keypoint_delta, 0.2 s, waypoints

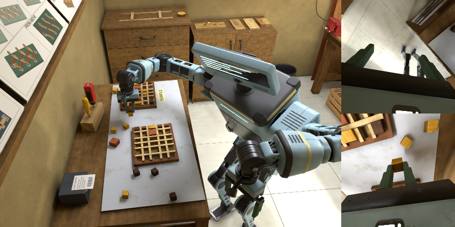R -249 950 1206, -1 100 0, -99 -1 -12, 24. L 206 805 536, 0 100 0, -58 0 81, 110. Base. Camera 1057, -2 63 78, 100 3 0

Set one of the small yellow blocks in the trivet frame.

R525500450491500500511500501 L500500500 B500500500
